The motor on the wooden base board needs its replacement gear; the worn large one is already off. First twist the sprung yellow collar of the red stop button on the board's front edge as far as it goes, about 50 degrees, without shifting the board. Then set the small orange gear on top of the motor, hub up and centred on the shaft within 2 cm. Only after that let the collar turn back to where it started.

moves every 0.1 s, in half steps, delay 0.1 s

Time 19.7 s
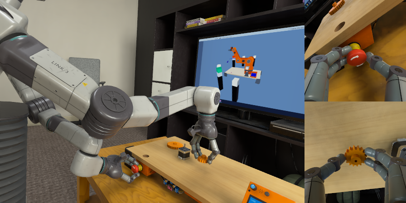C509 R554575425506600506443499582036t500473645i512526646m488526646e473523363 L487601439569537562536557426026t500527645i512486647m488482647e376548459

R464448560
R458470568
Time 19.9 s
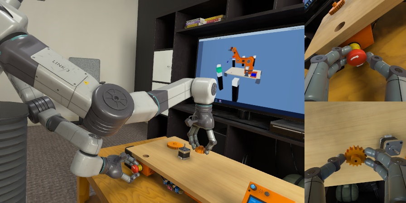C509 R551566431506600506443499582036t500473645i512526646m488526646e474522366 L487601439569537562536557426026t500527645i512486647m488482647e376548459

R454488571
R461496562
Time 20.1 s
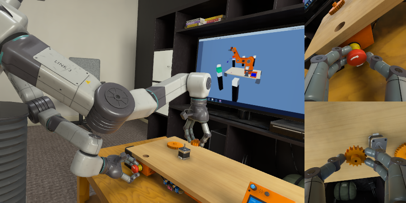C509 R547565436505600506443499582036t500473645i512526646m488526646e474522369 L487601439569537562536557426026t500527645i512486647m488482647e376548459

R468504548
R475510536
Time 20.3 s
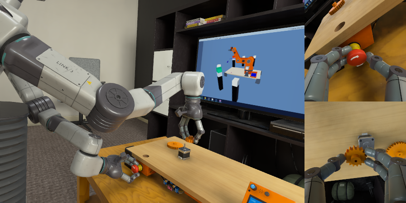C509 R543564443506600505443499582036t500473645i512526646m488526646e473523372 L487601439569537562536557426026t500527645i512486647m488482647e376548459

R485514521
R492512510
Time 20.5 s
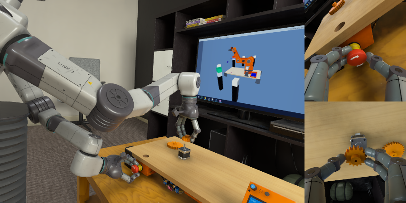C509 R541566447505600505443499582036t500473645i512526646m488526646e472523375 L487601439569537562536557426026t500527645i512486647m488482647e376548459

R497508502
R496504500
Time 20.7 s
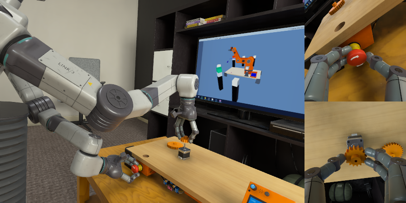C509 R540567448505600505443499582036t500473645i512526646m488526646e472524376 L487601439569537562536557426026t500527645i512486647m488482647e376548459

R497500499
hold
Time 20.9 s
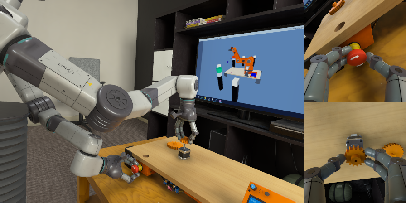C509 R540568449505600505443499582036t500473645i512526646m488526646e471524376 L487601439569537562536557426026t500527645i512486647m488482647e376548459

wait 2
R497500499
R496502498
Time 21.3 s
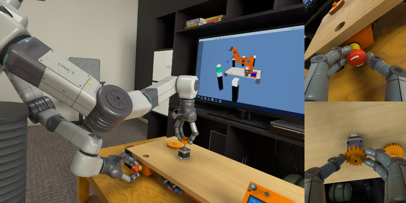C509 R540568448505600505443499582036t500473645i512526646m488526646e471524376 L487601439569537562536557426026t500527645i512486647m488482647e376548459

R496504498
R497502499
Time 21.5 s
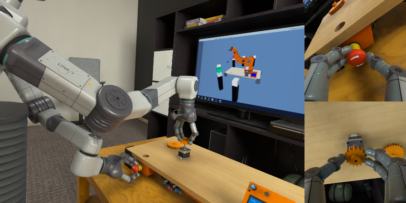C509 R540569448505600505443499582036t500473645i512526646m488526646e471524375 L487601439569537562536557426026t500527645i512486647m488482647e376548459

R497502499
R496500500t500515496m500486496
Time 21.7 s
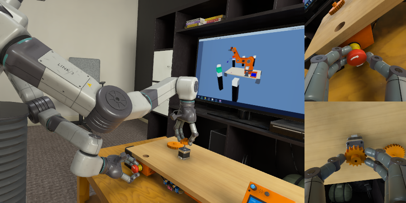C509 R540570448505600505443499582036t500473645i512526646m488526646e471525375 L487601439569537562536557426026t500527645i512486647m488482647e376548459

hold
hold
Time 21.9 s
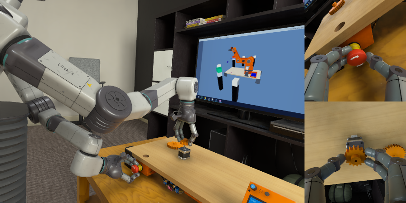C509 R540570448505600505443499582036t500473645i512526646m488526646e471525375 L487601439569537562536557426026t500527645i512486647m488482647e376548459

hold
Rt500508498i500494499m500493498
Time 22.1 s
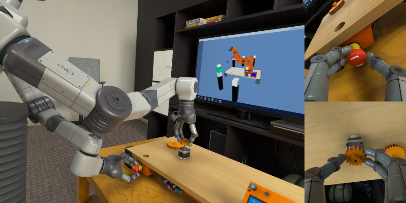C509 R540570448505600505443499582036t500473645i512526646m488525646e471525375 L487601439569537562536557426026t500527645i512486647m488482647e376548459

Rt500501500i500500501m500500501
Rt500499500i500501500m500501500 Lt500485496i500515494m500512495
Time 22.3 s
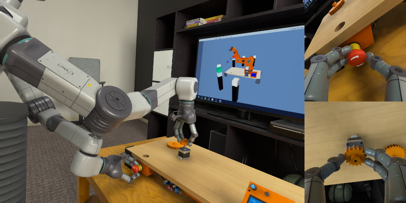C509 R540570448505600505443499582037t500472645i512526646m488526646e471525375 L487601439569537562536557426026t500527645i512486647m488482647e376548459

Rt500499500i500502500m500502500
Rt500498499i500502499m500502499
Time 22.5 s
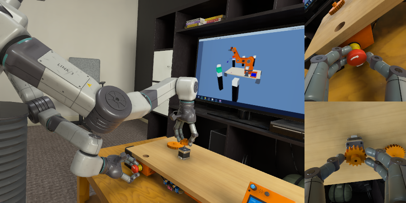C509 R540570448505600505443499582040t500471645i512527646m488527647e471525375 L487601439569537562536557426026t500527645i512486647m488482647e376548459

Rt500497500i500503500m500503500
Rt500493500i500507500m500508500
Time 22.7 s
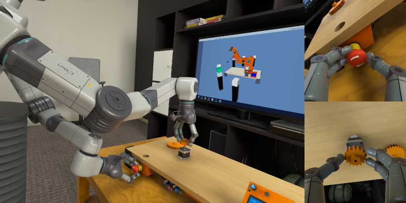C509 R540570448505600505443499582042t500469645i512529646m488529646e471525375 L487601439569537562536557426026t500527645i512486646m488482647e376548459

hold
hold
